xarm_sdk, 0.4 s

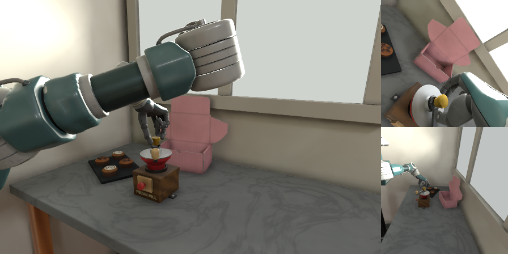R 477 -149 194, 5 -19 -98, 100 3 5, 38, tips 15 20 125, 24 73 126, 6 73 125, -10 40 65, -22 39 59. Base. Camera -106 -576 398, 87 44 -23, 46 -89 1
arm.set_servo_cartesian([476.7, -149.0, 194.5, 177.3, 11.1, 91.4])
arm.set_gripper_position(336)
arm.move_thumb(14.7, 20.1, 124.7)
arm.move_index(23.5, 73.0, 125.7)
arm.move_middle(6.0, 73.2, 125.2)
arm.move_ring(-9.7, 40.3, 65.5)
arm.move_little(-21.6, 39.0, 59.3)
base.move(0.0, 0.0, 0.0)

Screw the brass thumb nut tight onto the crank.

arm.set_servo_cartesian([476.7, -150.7, 195.0, 175.3, 2.5, 94.9])
arm.set_gripper_position(340)
arm.move_thumb(14.8, 20.0, 124.7)
arm.move_index(23.5, 72.9, 125.7)
arm.move_middle(5.9, 72.6, 125.2)
arm.move_ring(-9.8, 40.3, 65.8)
arm.move_little(-20.8, 39.1, 59.4)
base.move(0.0, 0.1, 0.0)
